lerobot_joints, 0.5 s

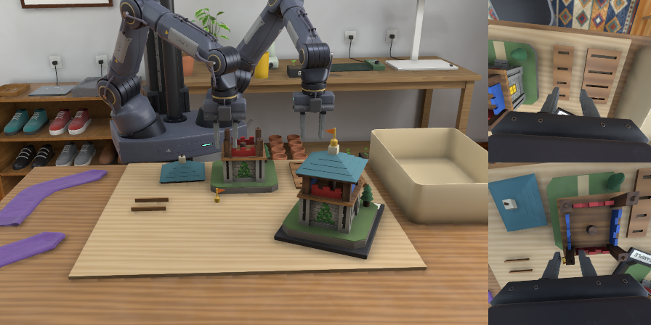R joints -35 49 -11 73 -11 68 52, 517 15 146, 1 0 -100, 34 94 0, 35. L joints 8 33 8 82 -27 67 -10, 530 273 140, 0 0 -100, 34 94 0, 40. Torso joints 489. Base. Camera 1653 -374 588, -86 33 -38, 37 93 -2
{"right_j1.pos": -35.3, "right_j2.pos": 48.8, "right_j3.pos": -10.8, "right_j4.pos": 73.2, "right_j5.pos": -10.7, "right_j6.pos": 67.8, "right_j7.pos": 52.4, "right_grip.pos": 32, "left_j1.pos": 7.7, "left_j2.pos": 33.0, "left_j3.pos": 8.2, "left_j4.pos": 81.8, "left_j5.pos": -26.8, "left_j6.pos": 67.3, "left_j7.pos": -10.2, "left_grip.pos": 37, "t1.pos": 489.2, "forward.pos": 0.0, "left.pos": 0.0, "turn_left.pos": 0.0}

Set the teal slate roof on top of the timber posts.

{"right_j1.pos": -36.0, "right_j2.pos": 47.1, "right_j3.pos": -10.8, "right_j4.pos": 71.5, "right_j5.pos": -10.6, "right_j6.pos": 71.3, "right_j7.pos": 52.2, "right_grip.pos": 32, "left_j1.pos": 7.7, "left_j2.pos": 33.0, "left_j3.pos": 8.2, "left_j4.pos": 81.8, "left_j5.pos": -26.8, "left_j6.pos": 67.2, "left_j7.pos": -10.2, "left_grip.pos": 37, "t1.pos": 489.3, "forward.pos": 0.1, "left.pos": 0.0, "turn_left.pos": 0.0}
